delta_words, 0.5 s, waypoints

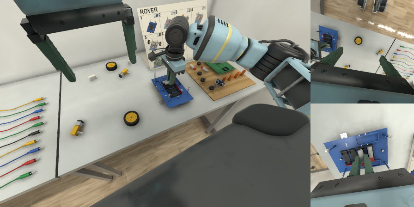R 70 373 405, 0 100 0, -41 0 91, 13. L -102 139 196, 0 100 0, -89 0 -46, 110. Base. Camera 1198, 0 81 59, 100 0 0

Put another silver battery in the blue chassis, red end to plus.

R right 2 down 8 tipaway 0 close 13 L right 0
